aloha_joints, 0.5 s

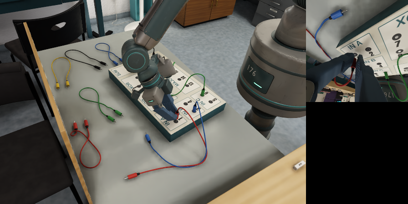R joints 1 60 84 16 64 -154, 547 58 834, -44 26 -86, -59 -81 6, 10. Torso joints 234. Base. Camera 822 519 1402, -28 -66 -70, -93 37 3
[0.009, 1.043, 1.471, 0.285, 1.114, -2.696, 0.11, 0.234, 0.000, 0.000, 0.000]

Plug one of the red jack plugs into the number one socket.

[0.010, 1.066, 1.459, 0.289, 1.102, -2.702, 0.00, 0.234, 0.000, 0.000, 0.000]
